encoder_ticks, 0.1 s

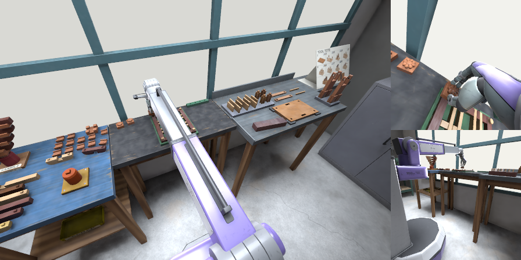R joints -3 98 262 -2 -63 7, 889 57 898, -4 4 -100, 100 -5 -4, 25, tips 15 28 122, 24 67 123, 7 69 123, -8 29 66, -17 30 57. Torso joints 502. Base. Camera 32 138 1487, 67 -30 -68, -41 -91 0
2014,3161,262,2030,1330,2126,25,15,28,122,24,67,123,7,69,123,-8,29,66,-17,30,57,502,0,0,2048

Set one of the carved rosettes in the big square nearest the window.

2073,3165,253,2100,1295,2055,11,16,41,118,23,60,122,6,62,121,-8,29,65,-17,31,57,502,0,0,2048
